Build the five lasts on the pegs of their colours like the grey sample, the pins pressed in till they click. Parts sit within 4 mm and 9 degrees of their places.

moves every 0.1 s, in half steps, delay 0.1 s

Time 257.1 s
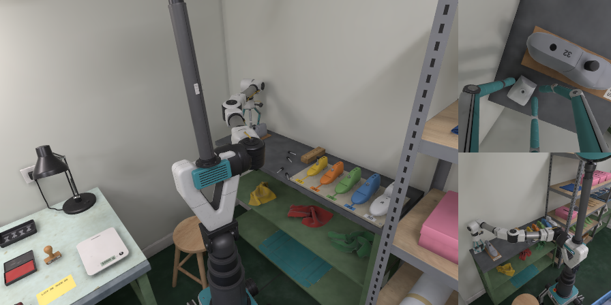C530 R519702677501600500414501448047t500444700i515509699m487508699e493633587

hold
hold
R498500495
hold
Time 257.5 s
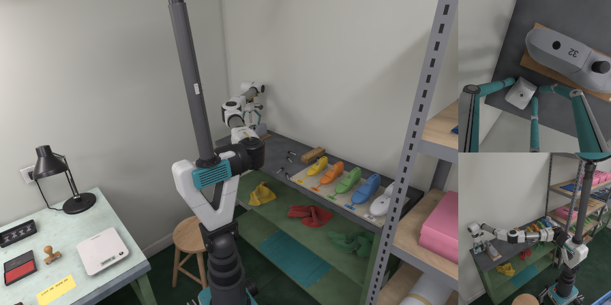C530 R520704677501600501414502448047t500444700i515509699m487508699e492634587

hold
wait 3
Rt500507500i497499501m503498501
hold
Ri497498501m504498500
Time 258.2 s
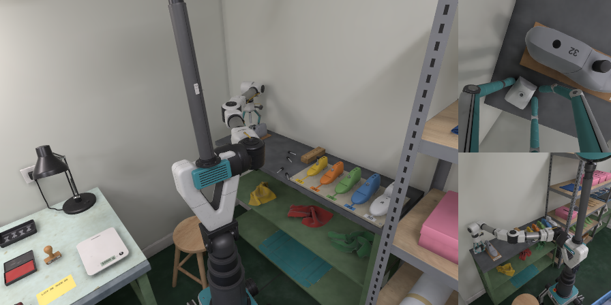C530 R519704677501600501414502448041t500449700i514508700m488507700e492634587

Rt500504500i496497500m505497499
Rt500505499i495497499m505496499
Rm505495498
Rt500505499i494497499m505493498
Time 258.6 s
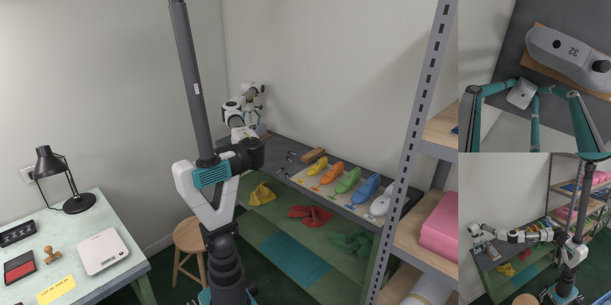C530 R519704677501600501414501448036t500450699i510506700m491507700e492634587

Rt500506500i495496499m504491497
Rt500507500i495495499
hold
hold
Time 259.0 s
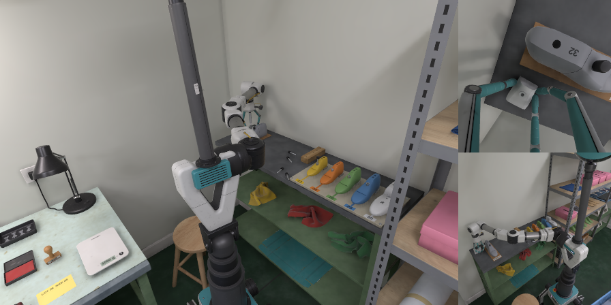C530 R519704677501600501414501448033t500449699i507504700m492505700e492634587

hold
hold
hold
R500496496
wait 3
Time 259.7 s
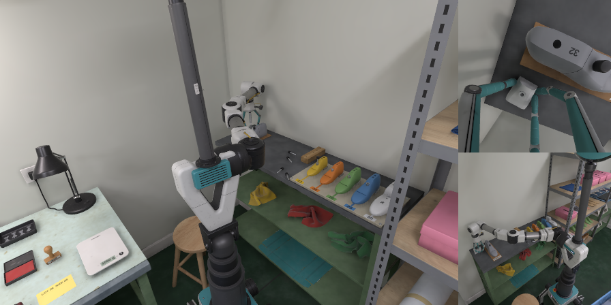C530 R519704678501600501414501448033t500449699i507504700m492505700e493634587

hold
R498486493
R498472493
R498448493
R500426494
R501410492
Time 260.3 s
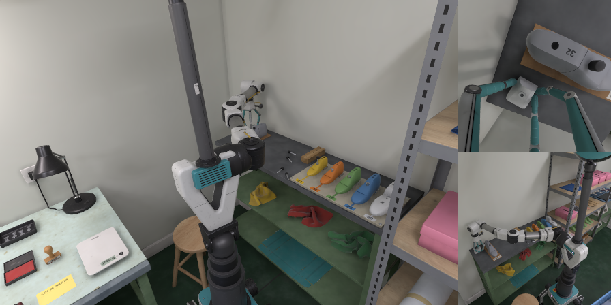C530 R519700677501600501414501448033t500449699i506504700m492505700e493631587

R505402487501504498500
R515406467503516499500
R527416446502530501500
R545428416502548501500
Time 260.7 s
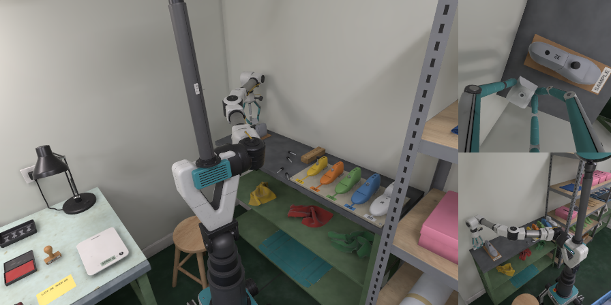C530 R521686676502600501412502452033t500449699i506504700m492505700e491623585

R560438394500562500500
R569446381500572500500
R572450373500578500500
R573452371499578502500
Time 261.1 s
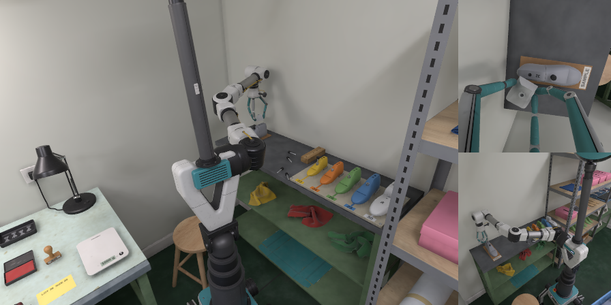C530 R530676661501600502402502482033t500449699i506504700m492505700e479619580

R574452372499580502500e473472481
R574452372499578502500e485478488
R576452373500580500500e491460484
R574456372500580500500e498456484
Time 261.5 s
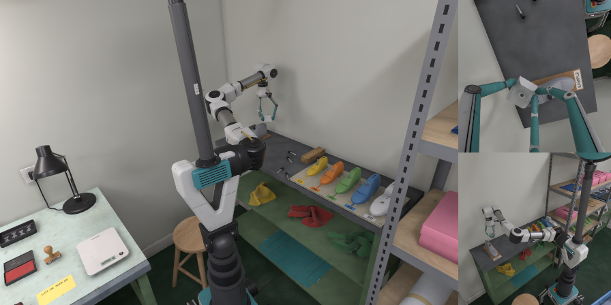C530 R542669642501600502403500525033t500449699i506504700m492505700e474614577

R574462372500580500500e503456486
R576474368499580502500
R576484368499580502500
R578492369499582502500
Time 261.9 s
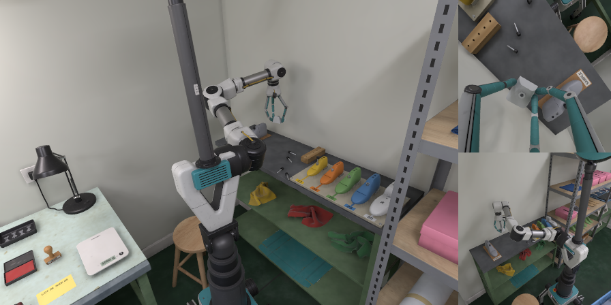C530 R554664622501600502422499563033t500449699i506504700m492505700e474608575

R578494369499582502500
R578496367499582502500
R578498369499582502500
R578498367499582502500e555504523
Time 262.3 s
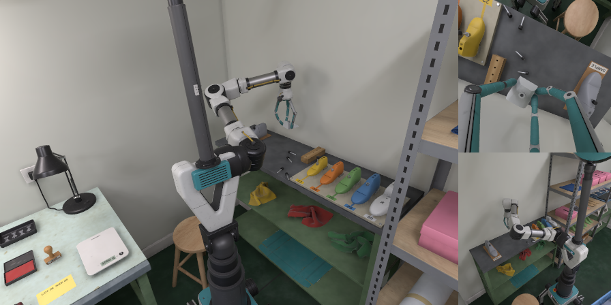C530 R566664602500600502457498590033t500449699i506504700m492505700e479608577

R578498369499582502500e564502524
R578498367497582501500e574502524
R578498367497582501500
R578498369497582501500
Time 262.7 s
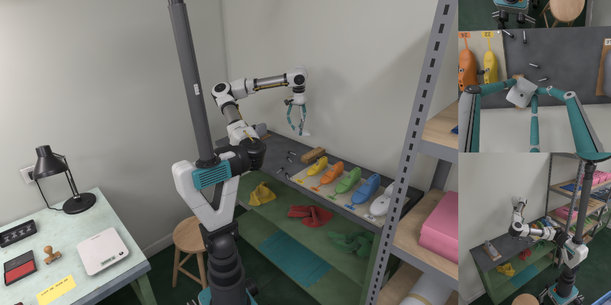C530 R580664580500600502506498600033t500449699i506504700m492505700e489608580

R578498369500582500500e601500517
R577498366500582500500e598472501
R577498366500582500500e603466494
R577498366499582502500
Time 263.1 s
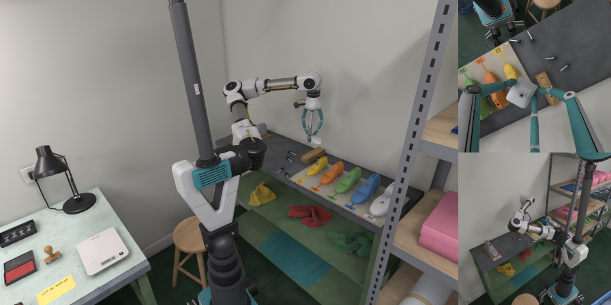C530 R591664562500600502543498590033t500449699i506504700m492505700e504604581

R577498366499582502500
R578498367499582502500
R578498367499582502500
R578500369499582502500
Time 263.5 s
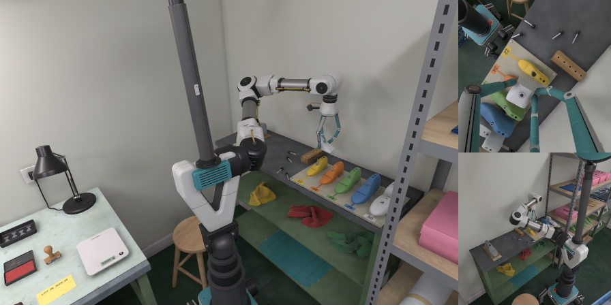C530 R605664539500600502581499558033t500449699i506504700m492505700e524604580

R578506369499582502500
R577514371499582502500e641522462
R575522370497580501500
R574530372497580501500
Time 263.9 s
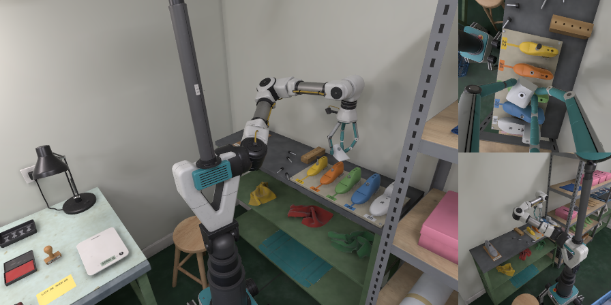C530 R617666520499600503598500518033t500449699i506504700m492505700e547607575

R574536372499580502500
R574540372500580500500
R574542372500578500500
R574542372500578500500
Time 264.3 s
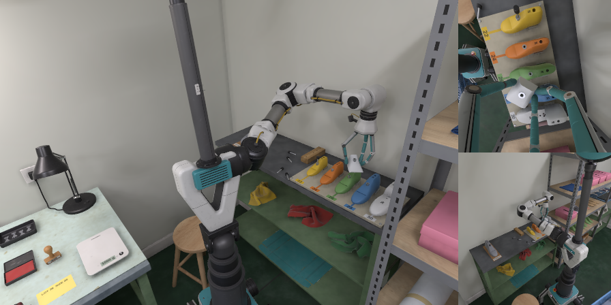C530 R628671503499600502598501480033t500449699i506504700m492505700e568613565

R574540374499578502500
R573542376499576502500
R568544383499572502500
R557552402498560499500
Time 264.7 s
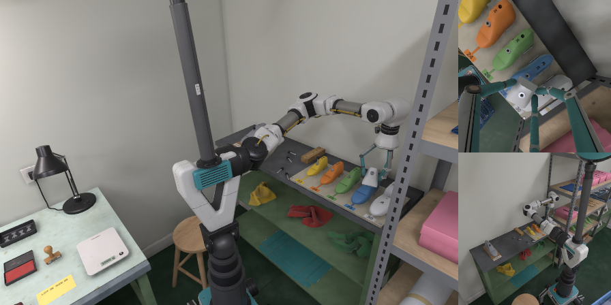C530 R640678484499600503581502442033t500449699i506504700m492505700e586624550

R541558426498546499500
R524554454498530499500
R511544476
hold
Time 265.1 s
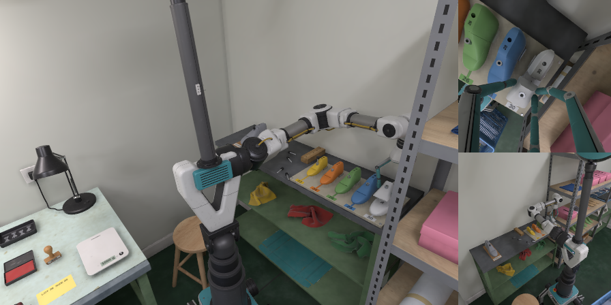C530 R647687473499600502564502424033t500449699i506504700m492505700e592631543

R499512497
hold
hold
hold
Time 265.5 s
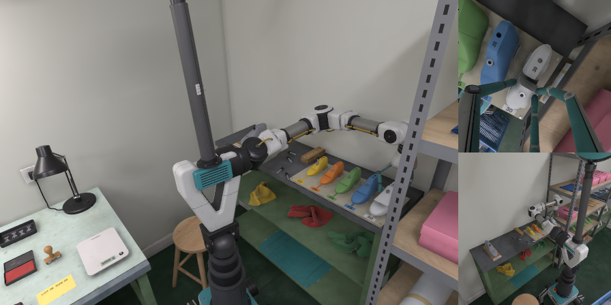C530 R647690472499600502563502423033t500449699i506504700m492505700e592631543

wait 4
R498498499
R497498501
hold
hold
hold
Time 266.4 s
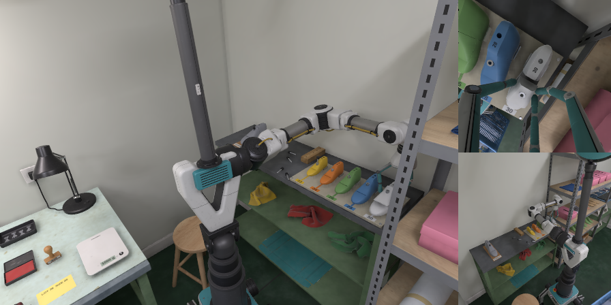C530 R647690473499600502563502423033t500449699i506504700m492505700e592630543

hold
R502500501499500502500
R505504504499500504500
R510510508496498505500
R513514511495498507500
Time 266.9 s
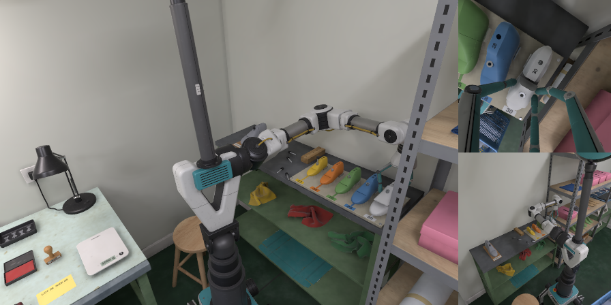C530 R648690473498600501563502423033t500449699i506504700m492505700e592630543

R512514513
R509512510496500505500
R507510505
hold
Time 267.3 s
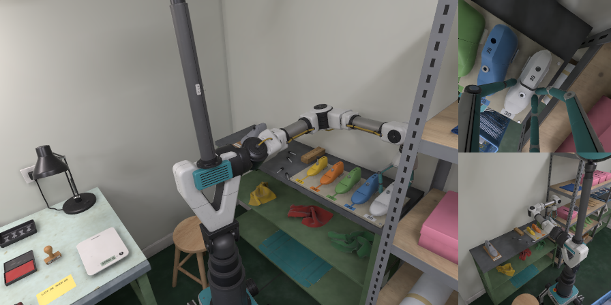C530 R649693475495600498564502423033t500449699i506504700m492505700e591630544

R500502500500500500500
hold
hold
Rt500494500i503502499m497502499
Rt500491500
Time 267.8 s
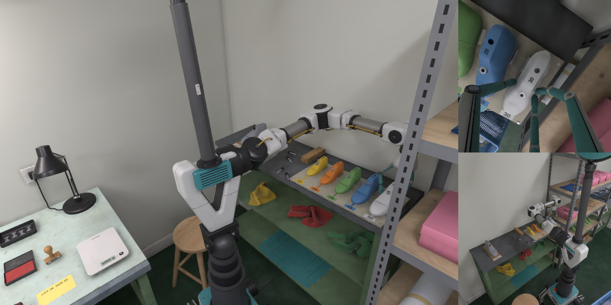C530 R650693475495600498564502423033t500449699i506504700m491505700e591630544

Rt500491500
Rt500497500i504502500m495503500
Rt500503500i505502500m495503501
Ri505502500m495503501
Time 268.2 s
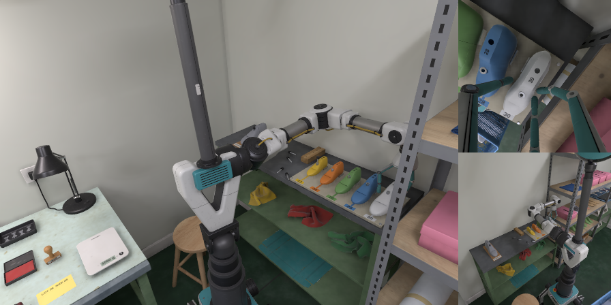C530 R650693475495600498564502423046t500440700i510507699m487508699e591630544

Rt500503500i505503500
Ri504502501
hold
hold
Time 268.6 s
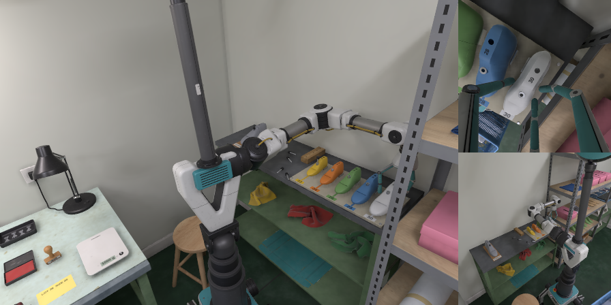C530 R650693475495600498564502423051t500444700i517510700m483510700e591630544

R499494497
R499488497
R499476497
R498462499
R494446504500498500500
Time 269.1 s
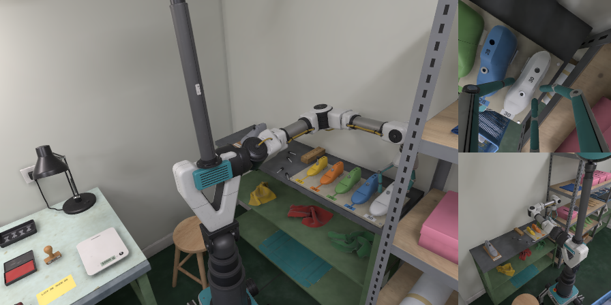C530 R650691475495600498564502423051t500444700i517510700m483510700e591630544

R488432510500496500500
R477426528498492499500
R464426544498486499500
R448434568497478501500
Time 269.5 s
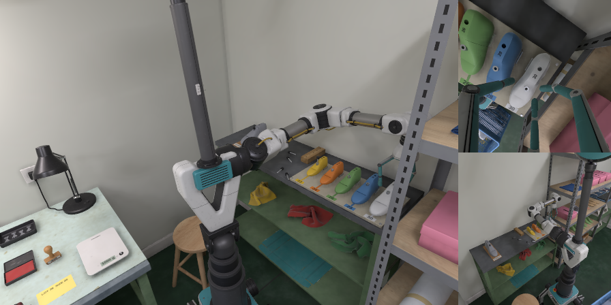C530 R647681478495600498567501425051t500444700i517510700m483510700e589628546

R432442588496472500500
R422450605495468502500
R413458615495464502500
R409464620494462504500
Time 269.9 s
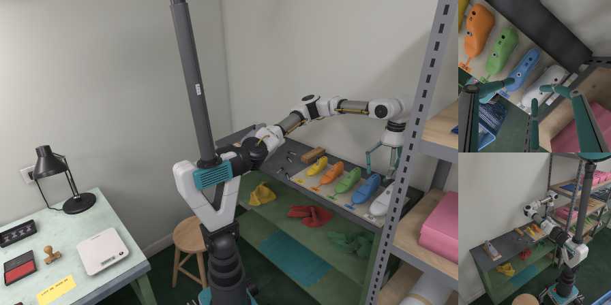C530 R636672493496600494578500437051t500444700i517510700m483510700e575619560

R407472621494462504500e363460591
R406478623493462506500
R406486623493462506500
R406492623493460506500
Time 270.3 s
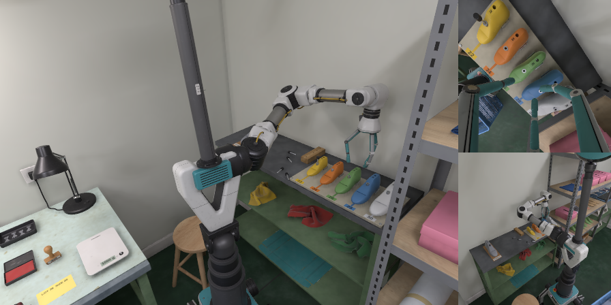C530 R624669510496599490588499452051t500444700i517510700m483510700e553613574

R406496623493460506500
R405498625493460506500e357508550
R405498625495460507500e357510540
R406500623495462507500e361510528
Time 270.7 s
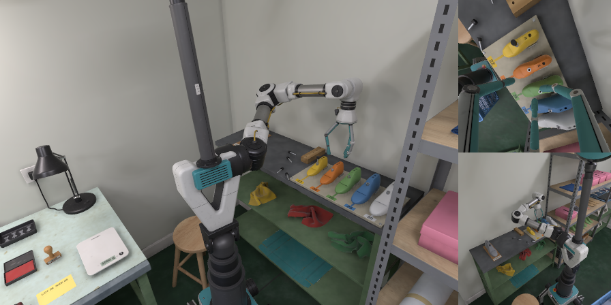C530 R609668529496599485596500472051t500444700i517510700m483510700e529614583

R406500623495462509500
R407506621495462509500
R409516620495462509500
R413532615495464509500e392534504
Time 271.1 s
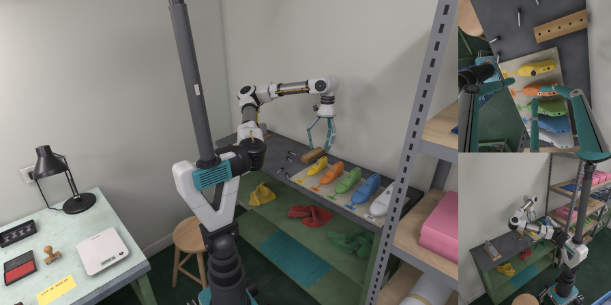C530 R595669549496598481600503492051t500444700i517510700m483510700e508617586

R415546611495466507500
R419564606495466507500
R421576600497468507500
R426586598496470509500
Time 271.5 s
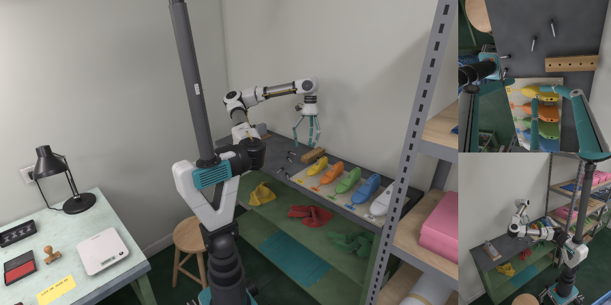C530 R582676566496597477599507511051t500444700i517510700m483510700e492624585

R431588591496472509500e438552494
R440582578497476507500e455542494
R447570566498480506500e462536494
R461552547500484504500
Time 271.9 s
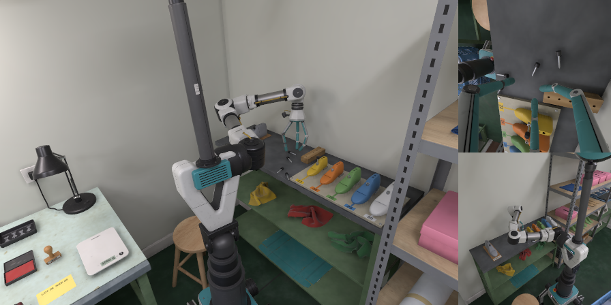C530 R571690580496596473596511525051t500444700i517510700m483510700e483631584

R473536532
R485520518501494503500
hold
hold
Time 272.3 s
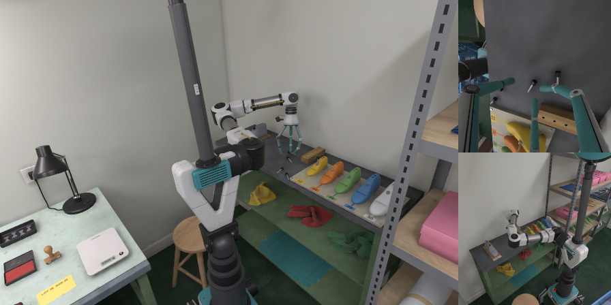C530 R567696586495596473594513531051t500444700i517510700m483510700e480634584

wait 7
R500496496
hold
hold
Rt500522500i486492498m514492498
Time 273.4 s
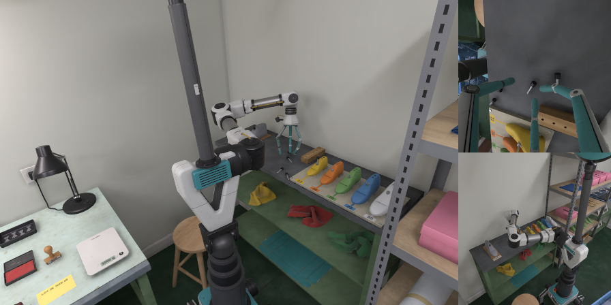C530 R567696586495596473594513531051t500444700i517510700m483510700e480634584

hold
Rt500520500
hold
hold
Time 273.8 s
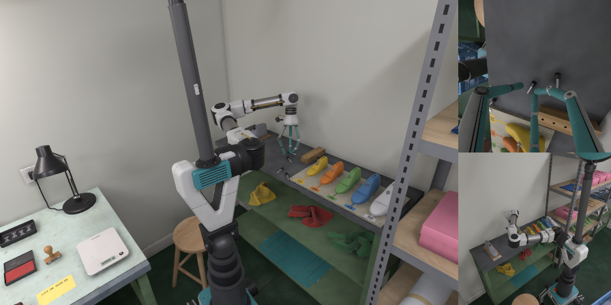C530 R567696586495596473594513531016t500468700i505502699m495502698e480634584

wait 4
R499502497
R499506497
R499518497
R498526499
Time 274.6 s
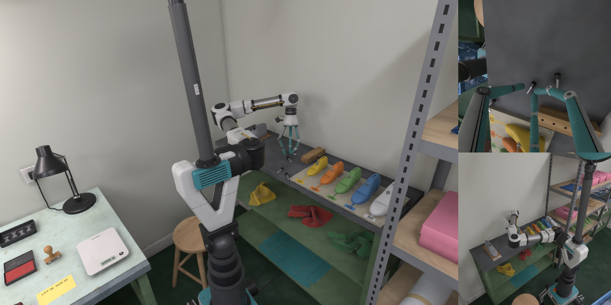C530 R567698586495596473594513531016t500469700i505502699m495502698e480634584

R496532499501500498500
R497532497
R497524497
R498516495
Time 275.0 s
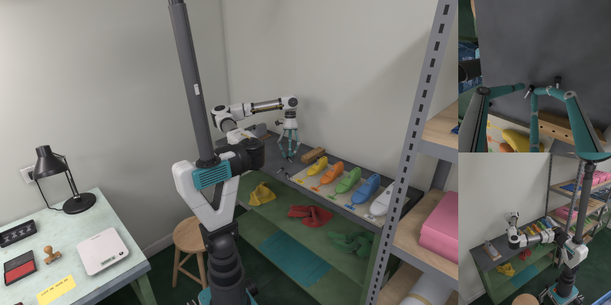C530 R567703586496596473594513531016t500469700i505502699m495502698e479638584

R499508497
hold
hold
hold
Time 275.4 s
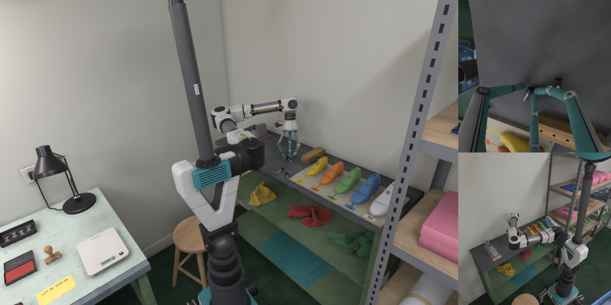C530 R567704586496596473594513531016t500469700i505502699m495502698e479638584

hold
hold
R499498497
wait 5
Rt500507501
hold
Rt500508500
Rt500509499
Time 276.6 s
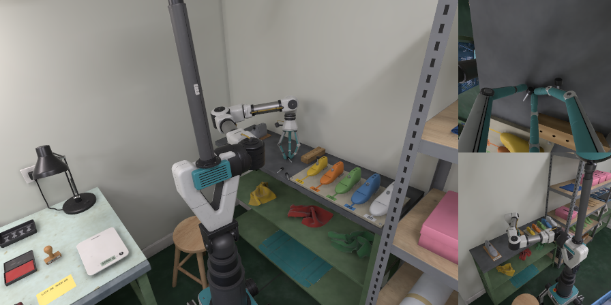C530 R567704586496596473594513531011t500476701i505502699m495502698e479639584

Rt500509499
Rt500509499
Rt500510498i497498499
Rt500512497i495496498m503497499
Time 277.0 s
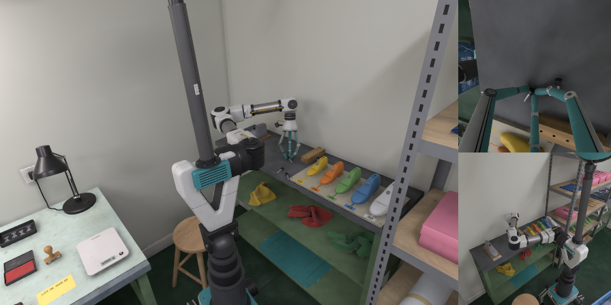C530 R566704586496596473594513531009t500481701i505504699m495504699e479638583

Rt500513496i493494497m505495498
Rt500513496i491491495m507492497
Rt500513496i492489495m508490496
Ri492488495m508489495
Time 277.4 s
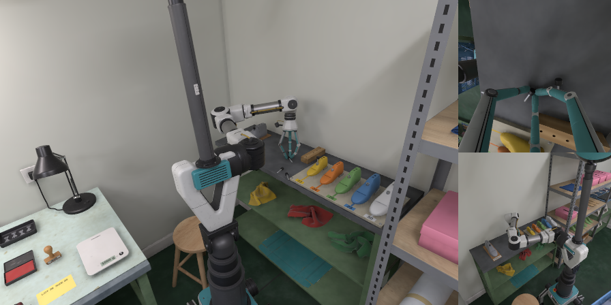C530 R566704586496596473594513531008t500482700i505504699m495504699e479638584

hold
hold
R500492494500494500500
R504482491497486501500
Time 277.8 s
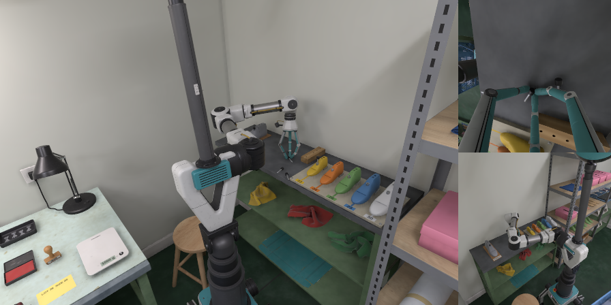C530 R567704586496596473594513532008t500482700i505504699m495504698e479638584

R506466483495474502500
R510448478495462502500
R516430470492448503500
R518416464490436505500e490450492
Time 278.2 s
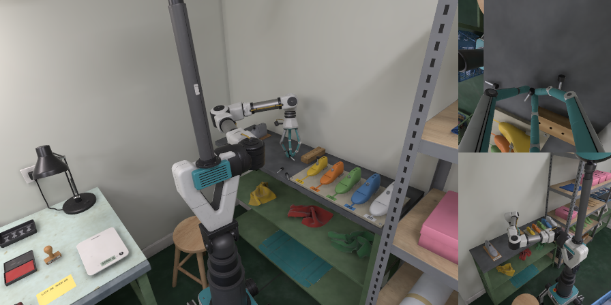C530 R569696583501595470585515551008t500482700i505504699m495504698e478635583

R523408457485426507500e491442490
R523404455482420508500
R524412454477418509500
R524420454477416510500
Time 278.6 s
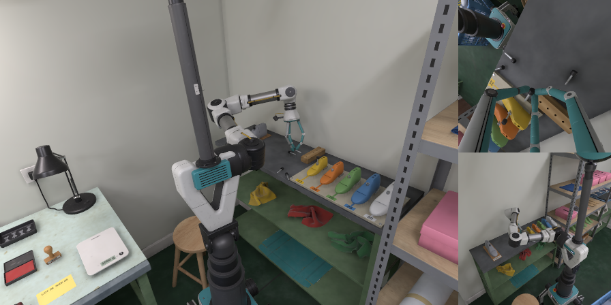C530 R573684577510593465560523576008t500482700i505504699m495504698e476625581

R525436452472416513500e487452484
R527452452471418515500
R527468452468420516500
R526482454466422515500
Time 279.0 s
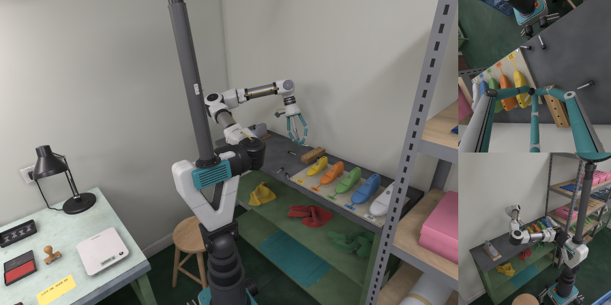C530 R578675569521588458520538590008t500482700i505504699m495504698e473618578

R524492454463422518500
R524498454461424519500e483480487
R525498452460424521500
R525500452458426520500
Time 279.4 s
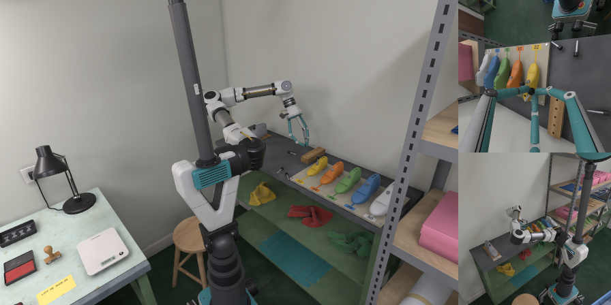C530 R582674562531582452479556580008t500482700i505504699m495504698e470614575

R527500452457428522500
R526502454455430523500
R526500454451432526500e499474491
R525502452450434526500
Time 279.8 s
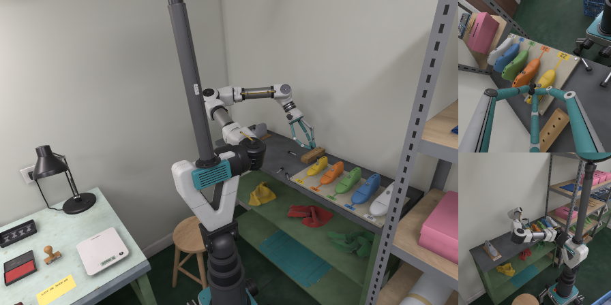C530 R587674555541574447446567551008t500482700i505504699m495504698e468610573

R525500452447436527500
R525502452446438529500
R526504454444440530500
R527508452444442530500
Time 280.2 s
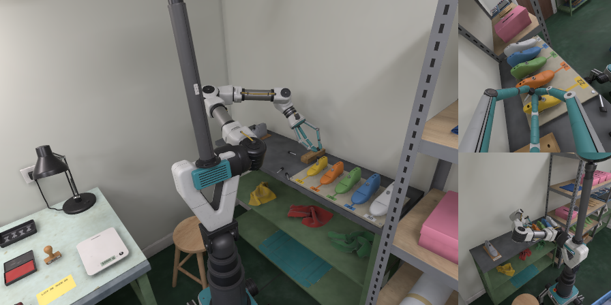C530 R592674547549565442425565509008t500482700i505504699m495504698e468606572

R527512452441444531500
R525516452439448532500e521496508
R527518452437450532500
R527520452437452532500
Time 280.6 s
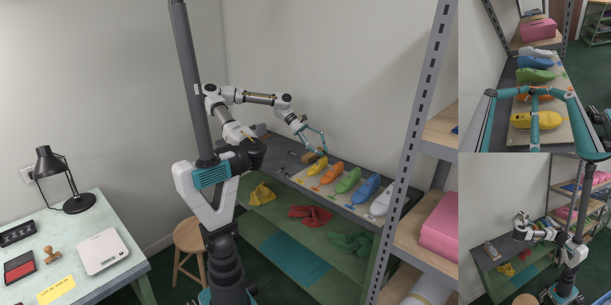C530 R597676540557554438419548467008t500482700i505504699m495504698e470605572

R527518452437456532500
R523514455439460532500
R521510461444466530500
R519506467454472525500
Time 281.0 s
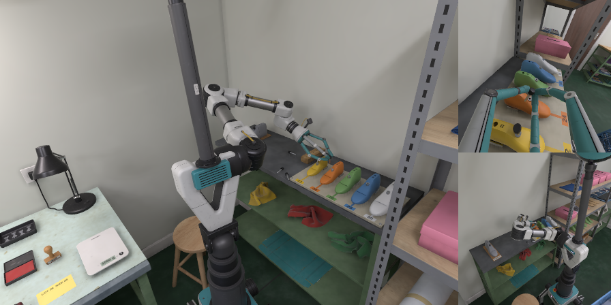C530 R601678533563543435424517437008t500482700i505504699m495504698e473607574

R514502473465478519500
R510500480476484512500
R503500486485490507500
R501498492492496503500
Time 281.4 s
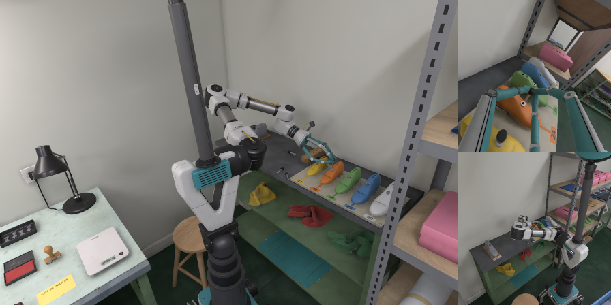C530 R604678530566538435430500428008t500482700i505504699m495504698e474608575

hold
hold
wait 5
R499500497
R498502499503500499500
